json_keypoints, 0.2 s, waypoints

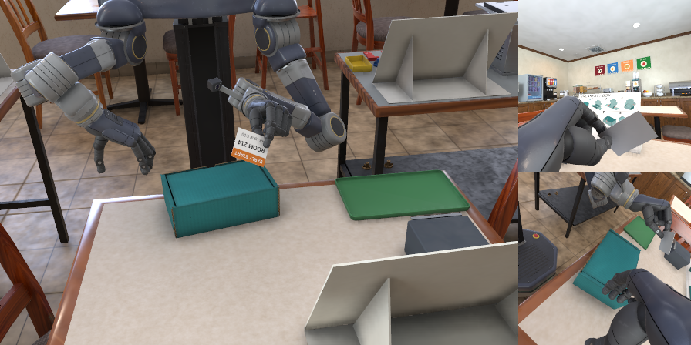R 545 -176 906, -7 -13 -99, -21 97 -11, 68, tips 15 5 125, 21 88 125, 4 89 125, -12 89 122, -28 91 109. L 562 119 938, 86 -15 -49, -49 -56 -67, 0, tips 16 -48 121, 16 -56 125, 7 -45 63, -10 -43 57, -22 -42 51. Base. Camera 1527 29 1428, -86 7 -50, 10 99 -4
{"right": {"points": [553.5, -161.5, 1025.0, 553.9, -219.4, 911.0, 535.1, -133.6, 901.5], "thumb": [15.3, 4.9, 124.9], "index": [21.0, 88.2, 125.2], "middle": [4.2, 88.5, 125.2], "ring": [-12.2, 88.8, 121.5], "little": [-27.5, 90.6, 108.7]}, "left": {"points": [459.7, 137.1, 997.4, 557.6, 113.0, 931.5, 567.3, 124.3, 944.9], "thumb": [15.9, -48.3, 121.3], "index": [16.1, -56.2, 124.7], "middle": [6.7, -44.6, 63.0], "ring": [-9.9, -43.2, 56.6], "little": [-21.7, -41.8, 51.4]}, "base": [0.0, 0.0, 0.000]}

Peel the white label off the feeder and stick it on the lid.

{"right": {"points": [553.5, -161.3, 1025.4, 553.9, -219.1, 911.4, 535.1, -133.7, 902.0], "thumb": [15.2, 4.7, 124.6], "ring": [-12.2, 88.7, 121.6], "little": [-27.6, 89.9, 108.6]}, "left": {"points": [457.1, 106.3, 1006.5, 546.2, 86.1, 928.0, 557.9, 95.5, 941.4], "thumb": [20.9, -75.5, 104.9], "index": [23.2, -24.3, 106.3], "middle": [6.6, -44.6, 62.9], "ring": [-10.0, -42.8, 56.6], "little": [-21.1, -41.3, 51.7]}, "base": [0.1, 0.1, 0.000]}
